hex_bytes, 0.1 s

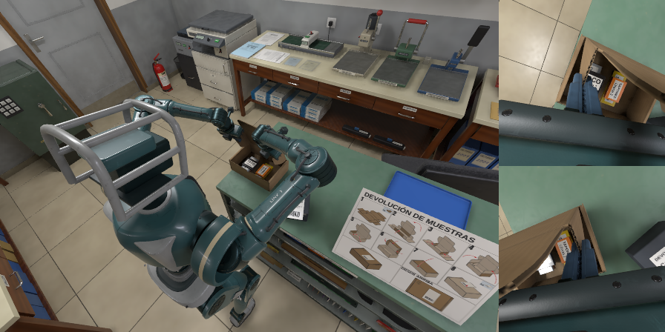R 42 756 679, 25 92 30, 69 5 -73, 3. L -130 757 807, 24 92 32, 88 -7 -48, 2. Base. Camera 1786, -8 76 64, 100 10 0

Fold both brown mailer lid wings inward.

79080F8238218E4807F5878E7ED82E7DC8D37FAF5B800800800
